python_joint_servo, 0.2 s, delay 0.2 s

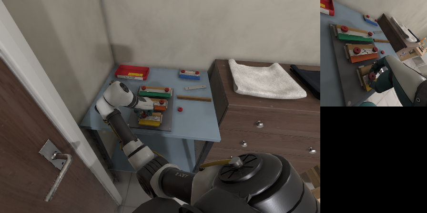R joints 31 -4 84 -44 -111 80, 488 -311 56, 0 0 -100, -9 -100 0, 20, tips 14 28 124, 24 63 125, 7 63 124, -10 42 56, -22 42 51. Torso joints 358. Base. Head -39 44. Camera 71 -55 611, 53 -45 -72, -63 -77 2
arm.servo_j([0.540, -0.064, 1.463, -0.764, -1.945, 1.389])
arm.gripper.move(0.020)
arm.move_thumb(0.014, 0.028, 0.124)
arm.move_index(0.024, 0.063, 0.125)
arm.move_middle(0.007, 0.063, 0.124)
arm.move_ring(-0.010, 0.042, 0.056)
arm.move_little(-0.022, 0.042, 0.051)
torso.move(0.358)
base.move(0.000, 0.000, 0.000)
head.move(-0.688, 0.771)

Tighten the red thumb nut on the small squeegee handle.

arm.servo_j([0.366, -0.008, 1.775, -0.531, -1.690, 0.788])
arm.gripper.move(0.036)
arm.move_thumb(0.015, 0.021, 0.124)
arm.move_index(0.024, 0.072, 0.125)
arm.move_middle(0.007, 0.072, 0.125)
arm.move_ring(-0.010, 0.041, 0.060)
arm.move_little(-0.022, 0.041, 0.054)
head.move(-0.686, 0.772)
